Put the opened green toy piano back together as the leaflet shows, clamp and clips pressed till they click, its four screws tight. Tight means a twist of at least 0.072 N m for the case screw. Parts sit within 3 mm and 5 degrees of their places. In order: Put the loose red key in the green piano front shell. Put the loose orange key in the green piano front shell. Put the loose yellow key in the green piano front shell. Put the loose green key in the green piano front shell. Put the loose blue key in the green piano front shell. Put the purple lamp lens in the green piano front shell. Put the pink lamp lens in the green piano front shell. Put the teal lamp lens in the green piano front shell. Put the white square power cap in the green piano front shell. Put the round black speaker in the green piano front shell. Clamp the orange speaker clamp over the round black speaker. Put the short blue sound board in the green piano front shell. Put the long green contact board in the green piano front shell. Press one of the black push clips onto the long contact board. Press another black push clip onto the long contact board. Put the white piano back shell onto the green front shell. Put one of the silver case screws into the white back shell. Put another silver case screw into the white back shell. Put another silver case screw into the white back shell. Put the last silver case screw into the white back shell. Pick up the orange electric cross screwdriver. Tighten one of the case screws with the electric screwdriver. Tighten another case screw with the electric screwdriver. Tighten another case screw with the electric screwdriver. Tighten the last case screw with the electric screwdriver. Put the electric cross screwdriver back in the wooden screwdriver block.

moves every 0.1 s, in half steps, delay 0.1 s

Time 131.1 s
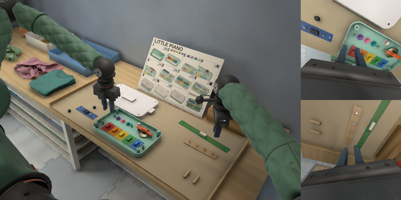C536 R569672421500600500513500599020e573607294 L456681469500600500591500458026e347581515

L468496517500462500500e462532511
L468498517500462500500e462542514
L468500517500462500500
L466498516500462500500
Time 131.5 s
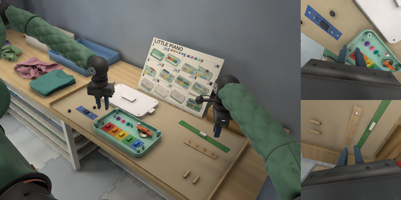C536 R569672421500600500513500599020e573607294 L450681473500600500599500486026e338586517

L466496516500462500500e466520503
L468496515500462500503e464542510
L469498516500462500500e465540509
L468500517500462500500
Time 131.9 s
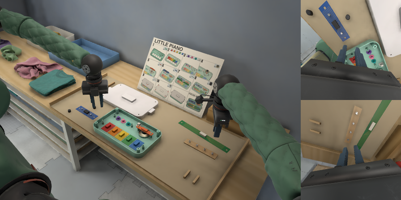C536 R569672421500600500513500599020e573607294 L442681477500600500598500518027e326592517

L468498517500462500500
L468498515500462500500
L466498516501462502500
L468498517501462502500
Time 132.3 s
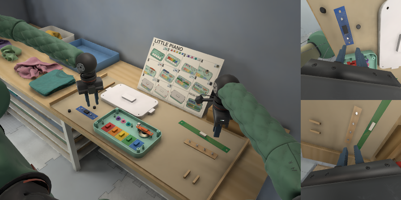C536 R569672421500600500513500599020e573607295 L436681481500600500591500542029e319595516

L469498516500462500500e466534500
L469500516500462500500e463544503
L471508515500466500500e472534501
L474514512500470500500e480518499
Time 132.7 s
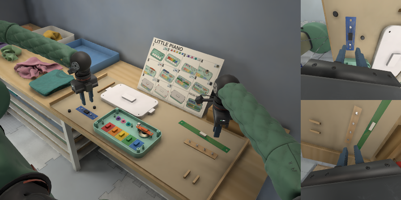C536 R569672421500600500513500599020e573607295 L429682484500600500575500566029e309601515

L482520507500480500500
L491522502500490500500
L497516500
hold
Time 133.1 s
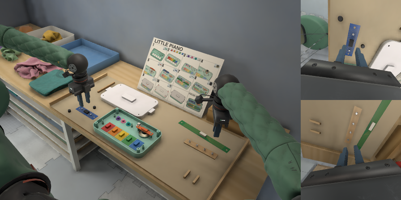C536 R568672421500600500513500599020e573607295 L426686486500600500564500577029e305605515

hold
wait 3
L500496497
hold
L500498497
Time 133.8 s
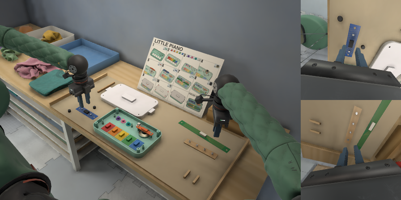C536 R568672421500600500513500599020e573607295 L426687486500600500564500577029e306605515

hold
hold
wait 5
L499512498
L499528498
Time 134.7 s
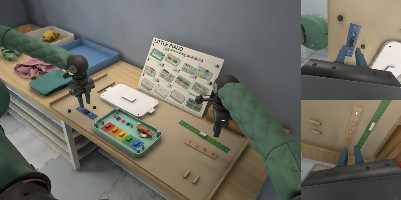C536 R568672421500600500513500599020e573607295 L426687486500600500564500577029e306605515

L499540498e516526513
L500542500e517538514
L500534500e513532512
L499522498
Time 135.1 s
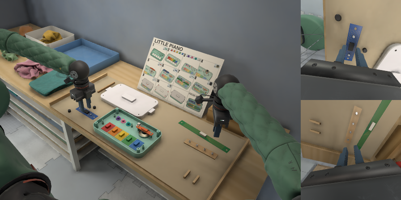C536 R569672421500600500513500599020e573607295 L426695486500600500564500577029e307610517

L499508498
L499500498
hold
L499498498500500500471
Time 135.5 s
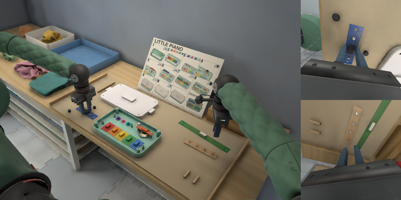C536 R568672421500600500513500599020e573607295 L426698486500600500564500577029e307612518

hold
hold
hold
hold
hold
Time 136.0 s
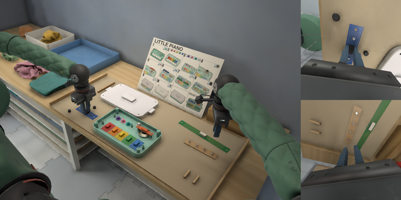C536 R568672421500600500513500599020e573607295 L426698486500600499564500577015e307612518

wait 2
L499480498
L499460498
L503444497500506500500
L506438495500514500500
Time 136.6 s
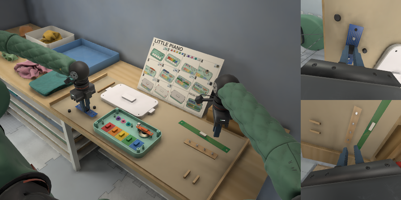C536 R568672421500600500513500599020e573607295 L426693486500600500564500577015e306612517

L512446492500524500500e518472500
L518462490500534500500
L521476490501538502500
L519484491500538500500
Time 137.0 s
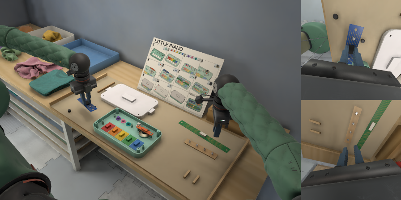C536 R569672421500600500513500599020e573607295 L429683485500600500578500562015e308607517

L519488491500538500500
L518492490502538499500
L519496489502538499500e533492508
L519496489499538498500e535492507
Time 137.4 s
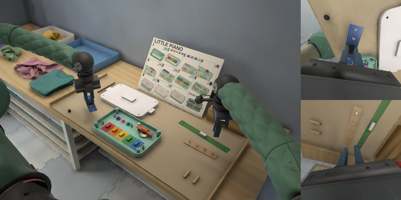C536 R568672421500600500513500599020e573607295 L433682483500600500593500537015e314605518

L519496489500538500500e532494509
L518498490500540500500e536496508
L518498490500540500500
L519498491500538500500
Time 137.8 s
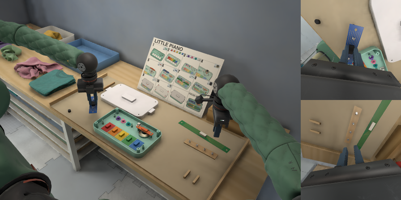C536 R569672421500600500513500599020e573607295 L438682481500600500600500509015e319603519

L521498490500538500500
L519498489499538498500
L518496490499538498500
L516496491502538499500e535498504
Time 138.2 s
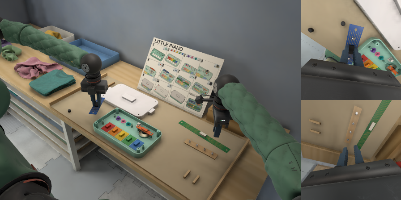C536 R569672421500600500513500599020e573607295 L442682479500600500598500480015e325603521

L518498490502540499500e535494504
L519498489500540500500
L521498490500540500500
L519498491500538500500
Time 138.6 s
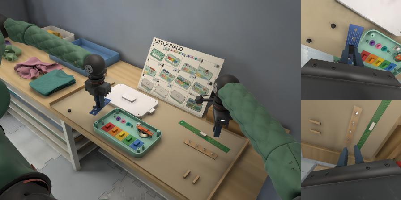C536 R569672421500600500513500599020e573607294 L447682477500600500588500452015e330602521

L518498490499538498500
L518496490499538498500e532500504
L518496490500538500500
L518496490500538500500
